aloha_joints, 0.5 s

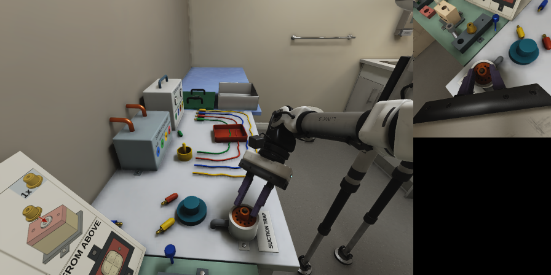R joints -46 112 101 142 119 97 -133, 649 -25 76, 60 41 -69, 56 -83 0, 33. Torso joints 583. Camera 805 233 438, -20 -83 -52, -97 24 -1
[-0.800, 1.961, 1.761, 2.485, 2.084, 1.688, -2.321, 0.30, 0.583]

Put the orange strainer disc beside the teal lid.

[-0.790, 1.950, 1.797, 2.477, 2.120, 1.686, -2.329, 0.15, 0.583]
